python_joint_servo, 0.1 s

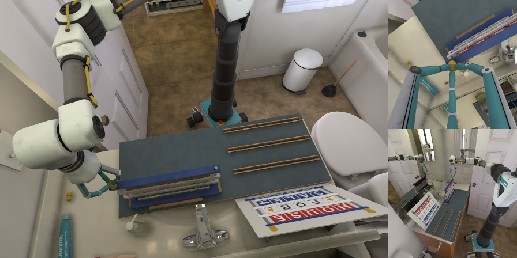R joints 75 79 -72 75 86 -92 -19, 471 -707 314, 1 0 -100, 97 25 0, 10, tips 0 -11 199, 10 6 199, -10 6 199. Torso joints 536. Base. Camera 737 -507 945, -45 16 -88, 42 90 -5
arm.servo_j([1.301, 1.379, -1.251, 1.311, 1.499, -1.604, -0.326])
arm.gripper.move(0.010)
arm.move_thumb(0.000, -0.011, 0.199)
arm.move_index(0.010, 0.006, 0.199)
arm.move_middle(-0.010, 0.006, 0.199)
torso.move(0.536)
base.move(0.000, 0.000, 0.000)

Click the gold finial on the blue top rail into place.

arm.servo_j([1.265, 1.363, -1.266, 1.284, 1.504, -1.556, -0.339])
arm.gripper.move(0.000)
arm.move_thumb(0.000, -0.008, 0.199)
arm.move_index(0.007, 0.004, 0.199)
arm.move_middle(-0.006, 0.003, 0.198)
